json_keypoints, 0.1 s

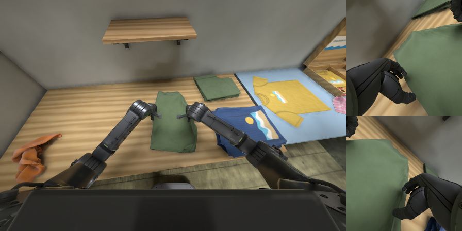R 517 -89 67, 0 0 -100, 100 2 0, 46, tips 13 10 105, 17 68 105, 3 69 105, -11 69 102, -23 71 92. L 528 117 67, 0 0 -100, -99 12 0, 46, tips 13 -10 105, 18 -68 105, 3 -69 105, -10 -69 102, -23 -71 92. Base. Head 0 55. Camera 126 0 642, 57 0 -82, 0 -100 0
{"right": {"points": [517.2, -88.8, 186.8, 484.2, -89.9, 66.8, 550.0, -88.8, 66.7], "thumb": [12.7, 10.1, 104.6], "index": [17.3, 68.4, 105.3], "middle": [3.4, 68.8, 105.1], "ring": [-10.5, 68.9, 102.3], "little": [-23.3, 71.0, 91.9]}, "left": {"points": [528.2, 117.1, 186.7, 495.5, 121.1, 66.8, 560.6, 113.2, 66.7], "thumb": [12.7, -10.2, 104.7], "index": [17.7, -68.2, 105.1], "middle": [3.3, -68.7, 104.9], "ring": [-10.5, -68.5, 101.8], "little": [-23.0, -71.0, 91.6]}, "base": [0.0, 0.0, 0.000], "head": [0.001, 0.962]}

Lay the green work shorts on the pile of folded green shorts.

{"right": {"points": [515.8, -91.4, 162.2, 482.6, -91.6, 42.3, 548.3, -92.2, 42.2], "thumb": [12.8, 9.9, 104.6], "index": [17.2, 68.6, 105.3], "middle": [3.4, 68.9, 105.1], "ring": [-10.5, 69.1, 102.3], "little": [-23.3, 71.1, 91.9]}, "left": {"points": [527.2, 112.6, 162.5, 494.4, 116.1, 42.5, 559.7, 109.1, 42.4], "thumb": [12.8, -9.9, 104.7], "index": [17.7, -68.7, 105.1], "ring": [-10.4, -68.7, 101.8], "little": [-22.8, -70.3, 91.6]}, "base": [0.0, 0.1, 0.000]}
